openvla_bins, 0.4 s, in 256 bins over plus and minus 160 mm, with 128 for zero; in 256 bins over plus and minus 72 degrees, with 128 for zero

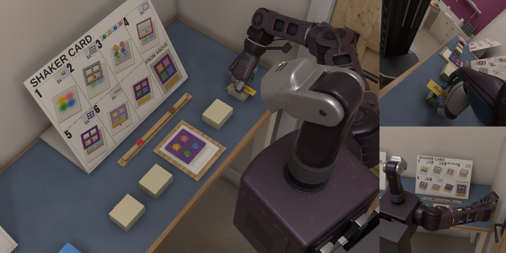R 155 -110 1428, 0 58 81, -61 64 -46, 7, tips 15 25 91, 15 53 92, 5 37 57, -8 35 50, -18 34 46. Base. Camera 1150, 0 -57 -82

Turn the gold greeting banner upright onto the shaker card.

121 134 112 128 133 140 0 128 128 128 128 128 128 128 128 128 128 128 128 128 128 128 128 128 128
